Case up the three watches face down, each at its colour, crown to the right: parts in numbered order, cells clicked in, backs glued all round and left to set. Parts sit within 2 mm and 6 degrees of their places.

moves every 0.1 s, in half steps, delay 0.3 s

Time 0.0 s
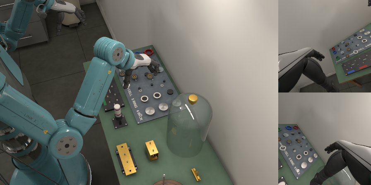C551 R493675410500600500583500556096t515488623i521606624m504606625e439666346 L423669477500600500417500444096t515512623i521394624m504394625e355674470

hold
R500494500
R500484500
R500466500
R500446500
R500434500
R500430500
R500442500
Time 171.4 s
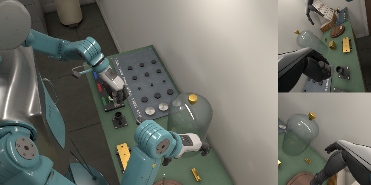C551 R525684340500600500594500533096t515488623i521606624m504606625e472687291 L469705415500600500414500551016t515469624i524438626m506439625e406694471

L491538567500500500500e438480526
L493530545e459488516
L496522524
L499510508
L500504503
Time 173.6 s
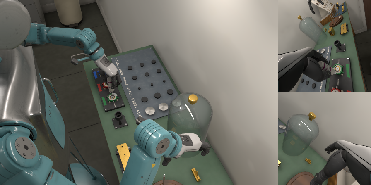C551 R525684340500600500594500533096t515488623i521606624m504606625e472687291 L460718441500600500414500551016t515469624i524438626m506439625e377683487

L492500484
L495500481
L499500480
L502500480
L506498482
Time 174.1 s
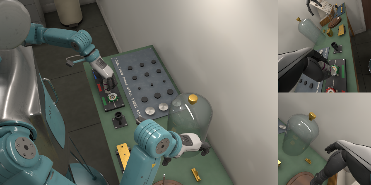C551 R525684340500600500594500533096t515488623i521606624m504606625e472687291 L456718438500600500414500551016t515469624i524438626m506439625e375683487

L510498484
L514500486
L517500489
L519500495
L517500499
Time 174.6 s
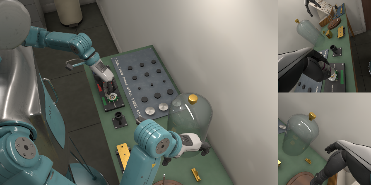C551 R525684340500600500594500533096t515488623i521606624m504606625e472687291 L457718433500600500414500551016t515469624i524438626m506439625e378686484

L518500503
L519500505
L518500509
L513500513
L511500517
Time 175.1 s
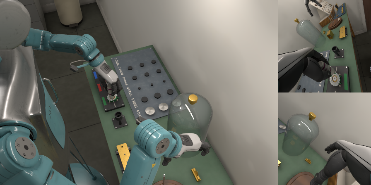C551 R525684340500600500594500533096t515488623i521606624m504606625e472687291 L462718432500600500414500551016t515469624i524438626m506439625e383689482

L508500519
L503500519t503483494
L498498520
L496494517
L494490515
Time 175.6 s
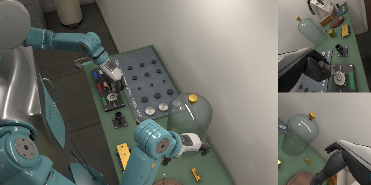C551 R525684340500600500594500533096t515488623i521606624m504606625e472687291 L465718436500600500414500551016t515469624i524438626m506439625e385688483

L490488526
L485488544
L477492566
L473500580
L478502568
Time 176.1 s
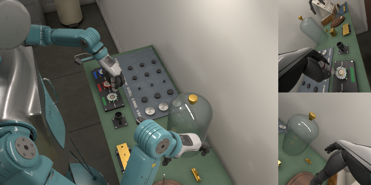C551 R525684340500600500594500533096t515488623i521606624m504606625e472687291 L464716441500600500414500551016t515469624i524438626m506439625e382684486

L486502543
L494500521
hold
L500500500
hold
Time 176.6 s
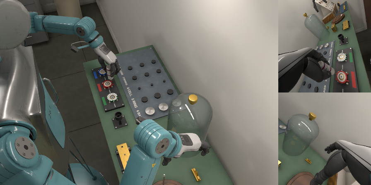C551 R525684340500600500594500533096t515488623i521606624m504606625e472687291 L458715457500600500414500551016t515469624i524438626m506439625e371672494

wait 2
L500506500
L500512500
L500512503t503483495i497513495
L498508504
L494504508e492498499
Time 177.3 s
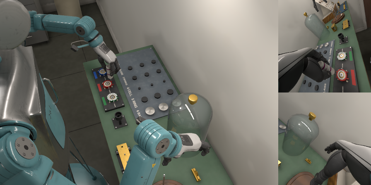C551 R525684340500600500594500533096t515488623i521606624m504606625e472687291 L458716458500600500414500551016t515469624i524438626m506439625e371672494

L490502513e486492502
L486500514
L482500510
L481500505
L480500501
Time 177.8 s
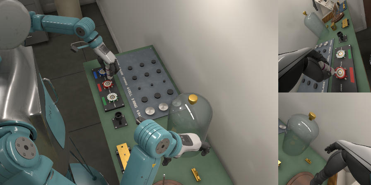C551 R525684340500600500594500533096t515488623i521606624m504606625e472687291 L457718460500600500414500551016t515470624i524439625m506440625e369671494

L482498497
L482500491
L485500489
L486500486
L490500485
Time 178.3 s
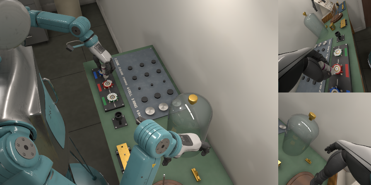C551 R525684340500600500594500533096t515488623i521606624m504606625e472687291 L452718461500600500414500551016t515470624i524439625m506440625e364666495

L495500481
L499500480
L503500482
L506500482
L510500484
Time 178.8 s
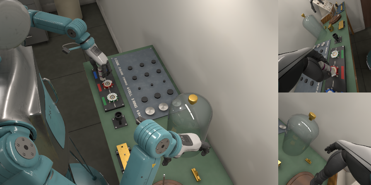C551 R525684340500600500594500533096t515488623i521606624m504606625e472687291 L449718457500600500414500551016t515470624i524439625m506440625e362665495

L514500486
L517500489
L518500493
L519500497
L520500502
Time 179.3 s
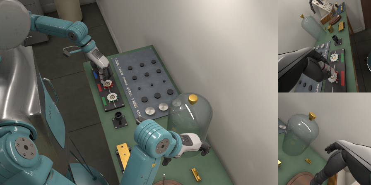C551 R525684340500600500594500533096t515488623i521606624m504606625e472687291 L451718453500600500414500551016t515470624i524439625m506440625e365670493

L518498506
L516500510
L514500514
L511500517i498512496m500504499
L507500518
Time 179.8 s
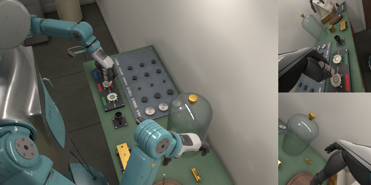C551 R525684340500600500594500533096t515488623i521606624m504606625e472687291 L456718452500600500414500551016t515470624i524439625m506440625e370675492

L503498519
L500498518
L497496515
L494490515
L487488529
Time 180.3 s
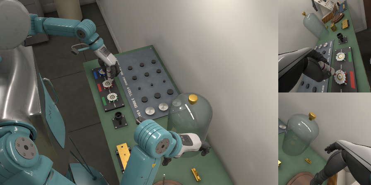C551 R525684340500600500594500533096t515488623i521606624m504606625e472687291 L458718457500600500414500551016t515469624i524438626m506439625e371674493

L483488545
L477492566
L474498579e466444515
L478502568
L485502544
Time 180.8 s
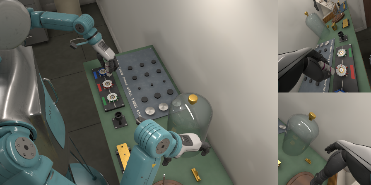C551 R525684340500600500594500533096t515488623i521606624m504606625e472687291 L456715464500600500414500551016t515469624i524438626m506439625e367667496

L494500521
hold
hold
hold
hold
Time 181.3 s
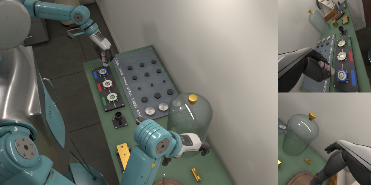C551 R525684340500600500594500533096t515488623i521606624m504606625e472687291 L451715478500600500414500551016t515469624i524438626m506439625e361657498

L500508500
L500514503
L498512504
L498506504
L495504509
L490502513
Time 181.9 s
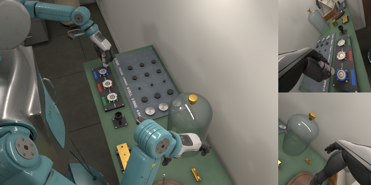C551 R525684340500600500594500533096t515488623i521606624m504606625e472687291 L451717478500600500414500551016t515469624i524438626m506439625e362658498

L485500513
L482498510
L481500505
L482500500
L481500495
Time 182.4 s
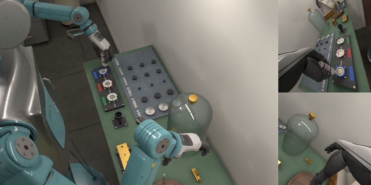C551 R525684340500600500594500533096t515488623i521606624m504606625e472687291 L449718481500600500414500551016t515469624i524438626m506439625e360657498

L481500493
L484500490e485498494
L488500486
L492500484
L495500481
